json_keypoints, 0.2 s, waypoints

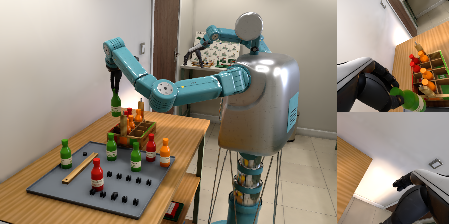R 493 -244 323, 0 0 -100, 100 0 0, 96, tips 15 -12 123, 21 106 124, 4 106 125. L 513 414 302, -1 0 -100, -76 65 0, 16, tips 15 -31 124, 21 -62 125, 4 -63 126. Base. Camera -379 1369 664, 51 -79 -33, -83 -55 4
{"right": {"points": [493.4, -244.0, 443.2, 435.3, -244.1, 323.2, 551.3, -244.1, 323.1], "thumb": [15.0, -12.0, 123.1], "index": [21.2, 105.6, 124.3], "middle": [4.0, 106.3, 125.3]}, "left": {"points": [513.3, 414.4, 422.4, 498.7, 426.1, 302.5, 526.4, 402.5, 302.4], "thumb": [15.5, -30.8, 124.5], "index": [21.0, -61.9, 125.1], "middle": [3.8, -62.6, 125.5]}, "base": [0.0, 0.0, 0.000]}

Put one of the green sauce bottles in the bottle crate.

{"right": {"points": [493.1, -244.4, 443.3, 435.2, -244.4, 323.2, 551.2, -244.4, 323.3]}, "left": {"points": [515.4, 376.6, 456.4, 506.0, 384.3, 336.6, 521.2, 369.1, 336.3], "thumb": [16.5, -48.6, 119.2], "index": [20.4, -52.1, 122.0], "middle": [4.4, -54.6, 122.5]}}
